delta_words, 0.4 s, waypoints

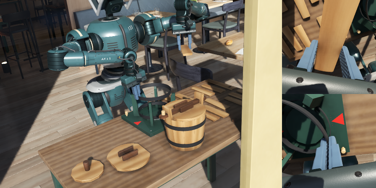R -83 602 1322, 8 100 6, -81 10 -58, 2. L 170 436 1491, 0 100 0, -100 0 -1, 40. Base. Camera 756, -4 41 91, 99 11 0

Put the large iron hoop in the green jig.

R down 15 ccw 1 tipright 1 open 16 L right 0 close 39 B500500500
